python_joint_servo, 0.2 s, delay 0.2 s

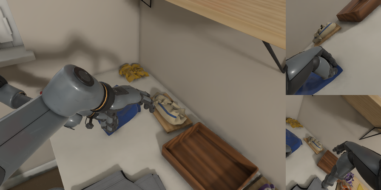R joints 57 92 -75 139 32 -42 71, 522 -173 348, 17 6 -98, 93 33 18, 96, tips 18 -13 122, 29 105 124, 6 107 124, -18 107 121. L joints 2 6 -38 81 -26 -54 59, 515 77 16, 2 0 -100, -99 -14 -2, 2, tips 17 -38 122, 24 -57 124, 6 -57 124, -13 -52 121. Torso joints 795. Camera 405 -538 740, 31 70 -64, 92 -38 3
right.servo_j([1.000, 1.608, -1.317, 2.418, 0.560, -0.725, 1.232])
right.gripper.move(0.096)
right.move_thumb(0.018, -0.013, 0.122)
right.move_index(0.029, 0.105, 0.124)
right.move_middle(0.006, 0.107, 0.124)
right.move_ring(-0.018, 0.107, 0.121)
left.servo_j([0.036, 0.113, -0.656, 1.416, -0.455, -0.945, 1.022])
left.gripper.move(0.002)
left.move_thumb(0.017, -0.038, 0.122)
left.move_index(0.024, -0.057, 0.124)
left.move_middle(0.006, -0.057, 0.124)
left.move_ring(-0.013, -0.052, 0.121)
torso.move(0.795)

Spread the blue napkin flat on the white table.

right.servo_j([1.001, 1.607, -1.317, 2.416, 0.562, -0.724, 1.231])
right.move_thumb(0.017, -0.013, 0.122)
right.move_index(0.029, 0.107, 0.124)
left.servo_j([0.040, 0.065, -0.696, 1.381, -0.503, -0.952, 1.047])
left.gripper.move(0.005)
left.move_thumb(0.017, -0.035, 0.123)
left.move_middle(0.006, -0.057, 0.125)
left.move_ring(-0.013, -0.053, 0.121)
